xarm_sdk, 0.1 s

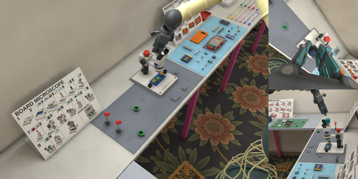R 774 -340 335, 28 -21 -94, 2 -97 22, 27. Camera 677 794 1204, 13 -67 -73, -98 -20 0
arm.set_servo_cartesian([773.6, -339.5, 334.6, 166.6, -15.8, 4.7])
arm.set_gripper_position(208)

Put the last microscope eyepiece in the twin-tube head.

arm.set_servo_cartesian([734.5, -383.7, 347.2, 164.7, -17.4, 10.3])
arm.set_gripper_position(143)
